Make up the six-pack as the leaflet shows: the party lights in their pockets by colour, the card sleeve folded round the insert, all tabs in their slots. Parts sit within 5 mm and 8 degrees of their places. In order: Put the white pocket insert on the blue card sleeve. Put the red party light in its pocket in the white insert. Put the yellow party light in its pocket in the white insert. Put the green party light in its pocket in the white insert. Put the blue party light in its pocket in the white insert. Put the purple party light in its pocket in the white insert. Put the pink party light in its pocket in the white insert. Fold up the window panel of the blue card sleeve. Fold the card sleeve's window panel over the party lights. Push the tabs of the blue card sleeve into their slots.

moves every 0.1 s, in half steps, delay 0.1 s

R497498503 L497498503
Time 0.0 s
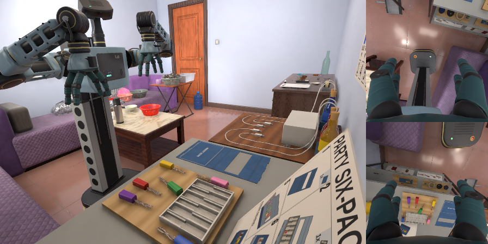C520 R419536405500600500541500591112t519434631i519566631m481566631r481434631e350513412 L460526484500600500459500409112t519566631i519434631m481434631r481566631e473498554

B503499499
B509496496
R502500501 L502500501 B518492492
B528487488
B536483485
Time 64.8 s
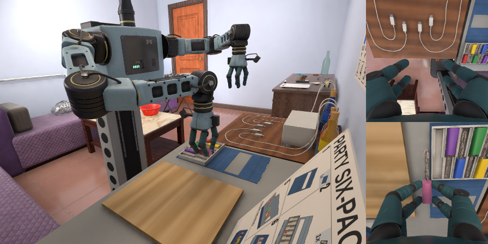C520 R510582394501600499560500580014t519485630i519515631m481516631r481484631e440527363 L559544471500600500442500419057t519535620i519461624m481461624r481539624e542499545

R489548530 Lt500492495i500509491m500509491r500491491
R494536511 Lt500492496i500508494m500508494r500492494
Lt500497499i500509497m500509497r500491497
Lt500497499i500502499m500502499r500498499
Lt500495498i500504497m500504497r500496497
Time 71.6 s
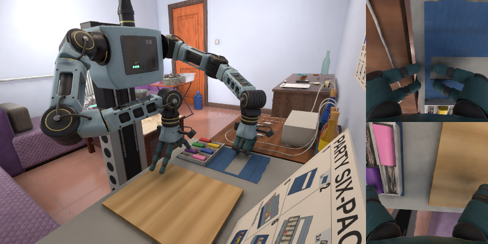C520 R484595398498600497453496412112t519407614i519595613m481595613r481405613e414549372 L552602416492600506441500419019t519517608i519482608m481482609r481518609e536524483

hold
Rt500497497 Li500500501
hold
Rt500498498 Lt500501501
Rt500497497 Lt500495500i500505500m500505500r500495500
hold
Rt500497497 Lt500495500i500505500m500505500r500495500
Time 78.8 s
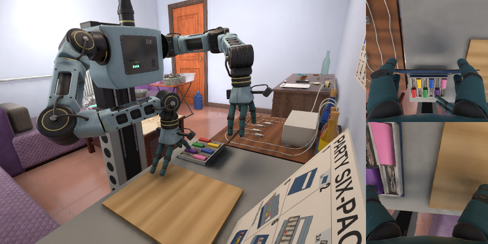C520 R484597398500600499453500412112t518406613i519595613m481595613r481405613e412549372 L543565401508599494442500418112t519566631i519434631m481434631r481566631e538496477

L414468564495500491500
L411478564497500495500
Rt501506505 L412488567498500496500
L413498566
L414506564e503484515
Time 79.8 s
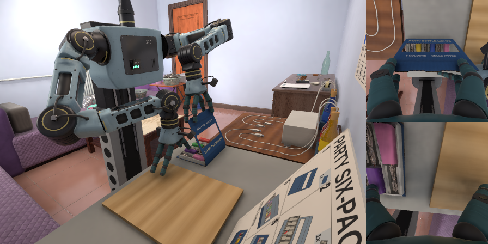C520 R484596399501600500453500411112t519408615i519595613m481595613r481405613e412549372 L510563424512599491442500418112t519566631i519434631m481434631r481566631e544486490

Rt500501501 L452532528
L470522517503500505500
Rt500502502 L484510510
hold
hold
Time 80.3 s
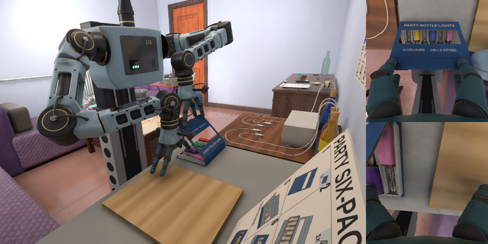C520 R484597398500600499453500412112t518405612i519595613m481595613r481405613e412549372 L502568429508599494442500418112t519566631i519434631m481434631r481566631e543489488

hold
R499494502 L495502503
R499482502 L492504504500498500500
R500478503t501505504 L489506507
R497480497 L488508508
R479484475496498502500t500500499 L484516510502500501500
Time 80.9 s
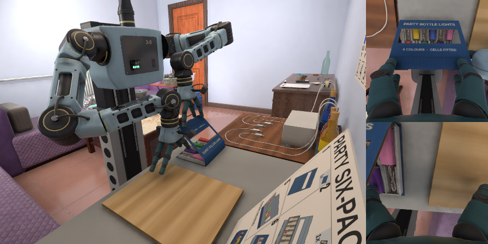C520 R484595398499600498453498412112t519408615i519595613m481595613r481405613e413549372 L501569429508600494443500418112t519566631i519434631m481434631r481566631e543489488

R462486446499496502500t500505503i500493505m500493505r500507505 L480524512
R460482416500498500500t499513508i500486509m500486509r500514509 L476534514502500504500
R476480400500502500500t500513508 L472542516503500505500
R535478410501508498500t500512508i500489506m500489506r500511506 L473546514505500507500
R595480428501512498500t500513508i500489507m500489507r500511507e581496496 L477550512506500508500
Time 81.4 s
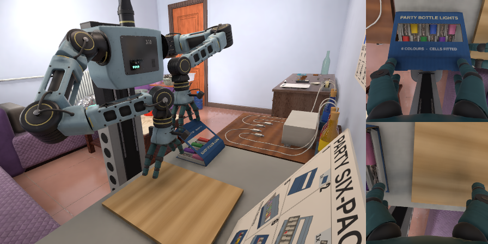C520 R478592386499600497454497411112t519420623i519584620m481584620r481416620e406544367 L497574432507600496443500418112t519566631i519434631m481434631r481566631e543492486

R643480451504516498500t500512506i500489507m500489507r500511507e630504511 L481550510505500509500
R661482471501516498500t500513505i500488508m500488508r500512508 L485548509504500508500
R656486506501514498500t500512502i500488506m500488506r500512506 L489544507
R639490538500510497500t500513501i500488504m500488504r500512504 L491538505502500504500
R616496574t500511500i500487502m500487502r500513502 L495530503
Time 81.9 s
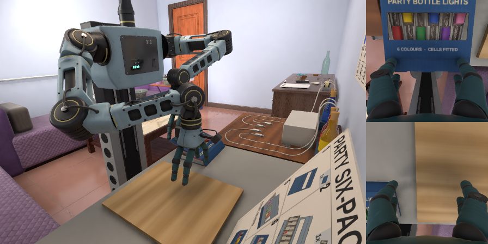C520 R503589376498600500445499416112t519438631i519570629m481569629r481431629e428543369 L493584433501600499443500418112t518566631i519434631m481434631r481566631e542499483

R597502597498504496500t500504500i500487501m500487501r500513501 L495524503t500501500
R582508611t500504500i500488500m500489500r500511500
R573510616i500498501m500498501r500502501
R564510609t500508500i500494501m500494501r500506501e569490564 L499502502
R554508595t500499500i500499500m500499500r500501500 Li500501500
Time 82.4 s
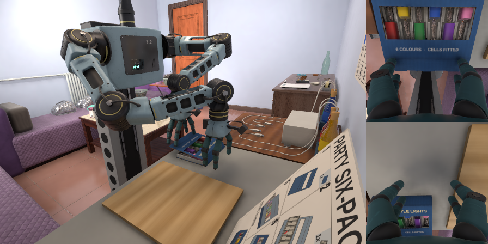C520 R524589393499600500443500418088t519449632i519553632m481553632r481447632e449543381 L492588434500600500443500418112t518567631i519434631m481434631r481566631e541501482

R537506569t500502500i500493500m500493500r500507500
R520504545t500497500i500500499m500500499r500500499 Lt500499500
R508502522t500500499m500502499r500498499
Rt500504500i500496500m500496500r500504500
Rt500501500i500498500m500499500r500501500
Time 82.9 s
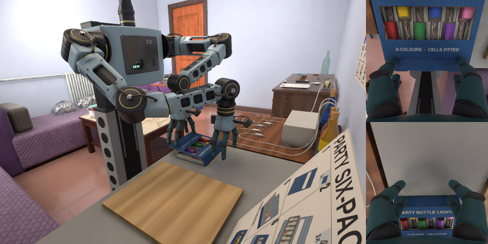C520 R532591406500600500443500418083t519450631i519550632m481551632r481449632e457541390 L492588434500600500443500418112t518566631i519434631m481434631r481566631e541501482

Rt500499500i500500499m500499500r500501500
Ri500502499m500501499
hold
Rt500499500 Li500501501
hold
L497502500
R497498500
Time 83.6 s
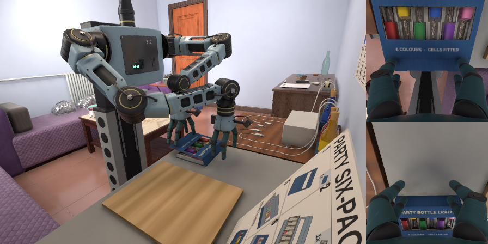C520 R532591407500600500443500418084t519450631i519550631m481550631r481450632e457541390 L492588434500600500443500418112t518566631i519434631m481434631r481566631e541501482

hold
hold
R489502504497498495500 L489504507498500496500
R480504509494498492500 L481506510496500492500
R472504516494498492500 L477510512494500492500
R469504519 L480512512i500501500e491498485
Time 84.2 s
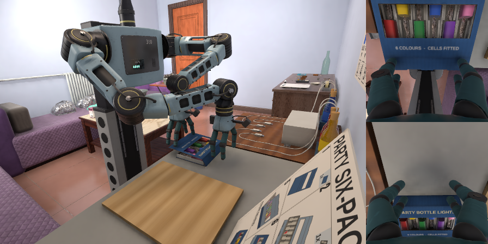C520 R531591407502600498443500418084t519450631i519550631m481550631r481450632e455543389 L491589434502600499443500418112t519566631i519434631m481434631r481566631e541502481

R477502515 L485516509e495502491
R487502510 L489518507e497510495
L493522505e497516497
R496500502 L496524505e495518496
Rr500500499 L499524502
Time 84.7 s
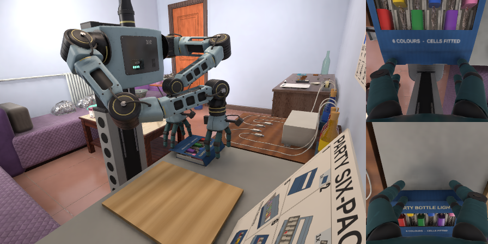C520 R527592409504600497444500417084t519450631i519550631m481550631r481450632e452545388 L489592436504600497443500418112t519566631i519434631m481434631r481566631e540503479

L500526500
R499504502 L504524498
R500510500 L508518496
R499512502 L513512493i500503501
R497514503 L515506491t500499501i500504502
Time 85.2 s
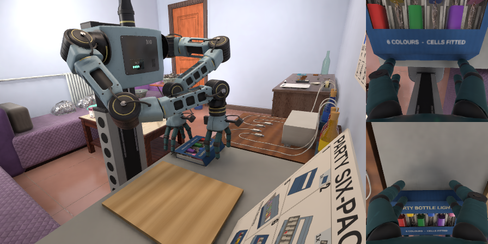C520 R527592409504600497443499418084t519450631i519550631m481550631r481450631e452545388 L489596436504600497443500418112t518567631i519432630m481434631r481566631e539505479

R495512503m500500501 L516502490500500500500
Rr500500501 L517502488i500505502
L516500490t501498501
L512498492
L509494495t502498501i500505502
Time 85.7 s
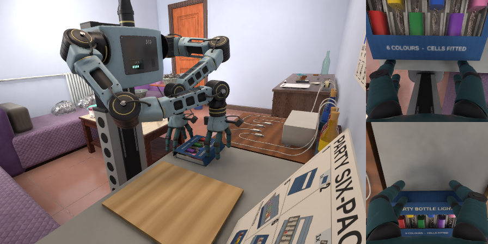C520 R527592409504600497443500418084t519450631i519550631m481551631r481450630e452545388 L490596434504600498444500417112t517567631i519432630m481434631r481566631e539505479

R496512502m500499501 L507492495i500505502
R500512500r500500501 L509492495t502498500i500505502
R505512497 L515494491
R511512493m500498500 L521496486
R513512490 L523498485i500506502
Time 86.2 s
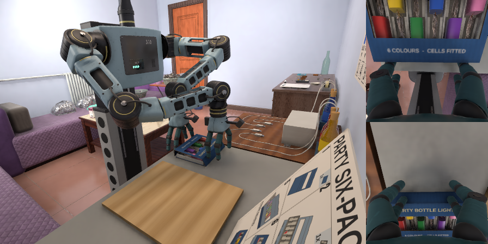C520 R528593409504600497443500418084t519450631i519550631m481551631r481449631e453545389 L492596434504600498443500418112t518566631i519433631m481434631r481566631e540504480

R511516493m500497500 L521500486
R505518497 Lt502498501
Rr500502501 L511502493
Rr500502500 L508504494
R497506503 L508506494
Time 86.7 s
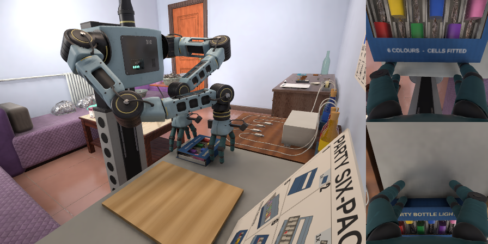C520 R530595407504600497443499418084t519450631i519550631m481550631r481449631e454544389 L495596432504600498443501418112t519566631i519434631m481434631r481566631e540504480

L508508494
Rr500502500 L511508493
Rr500502500 L511510493
L507510495
L504510498
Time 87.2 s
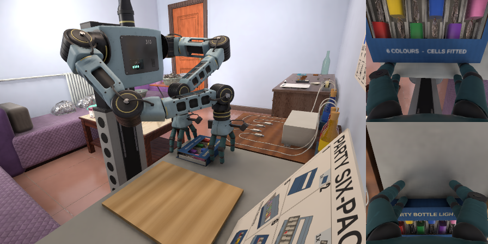C520 R530595407504600497443499418084t519450631i519550631m481550631r481450631e454544390 L495596432505600497443500418112t519566631i519433631m481434631r481566631e540505480

L500508500i500507503
L499508502
L499506502t501497501
hold
hold
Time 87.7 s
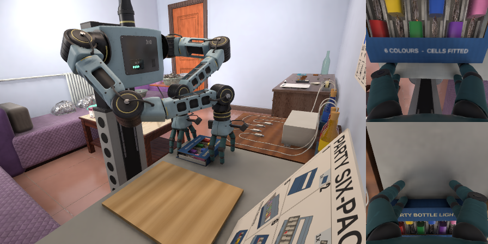C520 R530596407504600497444500417084t519450631i519550631m481550631r481450631e454544390 L494597432505600497443500418112t519566631i519436632m481434631r481566631e540505480

Rm500498501 Lt500498501i500503501
hold
Lt500499501
L500502500500500503500i500502501
L500502500502500504500
Rm500498500 L499502502t500499500
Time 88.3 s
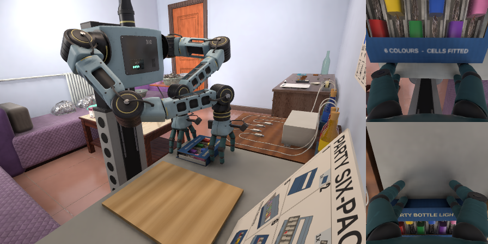C520 R530596407504600497444500417084t519450631i519550631m481550631r481450631e454544390 L494597432504600497443500418112t519566632i519436632m481434631r481566631e540505480

L499502502503500503500i500502500
L499502502503500503500
L499502502502500504500i500501500
L499502502502500504500t499500500
hold
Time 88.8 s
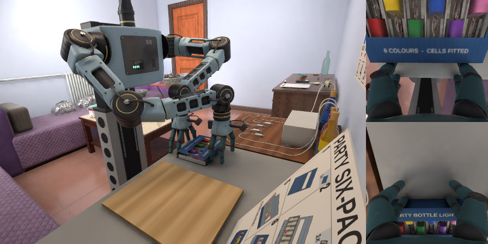C520 R530596407504600497444500417084t519450631i519550631m481550631r481450631e454545390 L494597432502600499443500418112t519565631i519436631m481434631r481566631e540506480

Rr500501501 Li500500501
L499502502
Li500500501
Li500500499
R501502498502500501500r500501500 L497498503i500500499
R508502494502500504500m500499500 L492492506502500504500
